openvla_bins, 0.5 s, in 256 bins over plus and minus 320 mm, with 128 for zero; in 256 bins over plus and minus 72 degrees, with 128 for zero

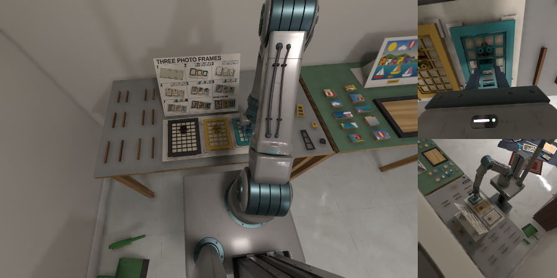R 201 -49 885, 1 47 88, 100 -8 3, 34. Base. Head -6 62. Camera 797, 0 -47 -88

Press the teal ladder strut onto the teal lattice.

128 130 133 128 128 128 55 128 128 128 128 128
